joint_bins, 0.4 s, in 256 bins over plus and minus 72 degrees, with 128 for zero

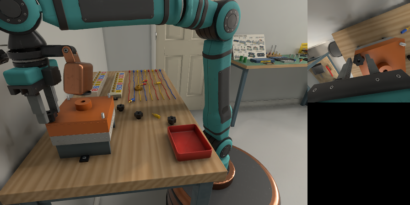R joints -39 7 85 0 88 -150, 584 420 143, 0 0 -100, 16 -99 0, 40. Camera 273 731 349, 14 -88 -45, -99 -15 -1

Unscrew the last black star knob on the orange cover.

128 128 128 128 129 213 94
